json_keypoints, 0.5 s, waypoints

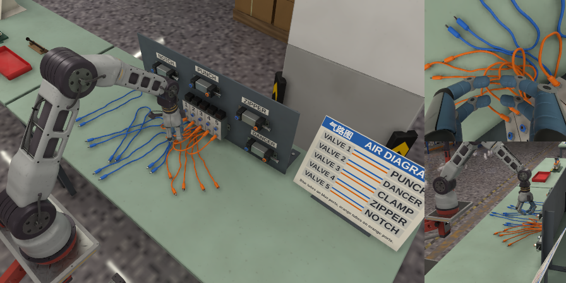R 870 -14 104, 5 -5 -100, 75 66 0, 15, tips 18 -15 131, 18 15 131, -18 16 131, -18 -16 131. Base. Camera 278 -740 1089, 50 45 -74, 65 -76 -2
{"arm": {"points": [863.7, -7.2, 223.5, 856.8, -25.1, 103.7, 882.6, -2.2, 103.8], "thumb": [18.1, -15.4, 130.7], "index": [18.4, 15.1, 130.6], "middle": [-18.4, 15.5, 130.5], "ring": [-18.4, -15.6, 130.5]}, "base": [0.0, 0.0, 0.000]}

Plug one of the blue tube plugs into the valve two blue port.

{"arm": {"points": [819.3, 10.8, 234.7, 798.8, 8.5, 115.2, 831.1, -3.1, 114.9], "thumb": [18.3, -15.9, 131.0], "index": [18.4, 15.0, 130.7], "middle": [-18.4, 15.3, 130.4], "ring": [-18.4, -15.3, 130.4]}, "base": [0.2, 0.0, 0.000]}
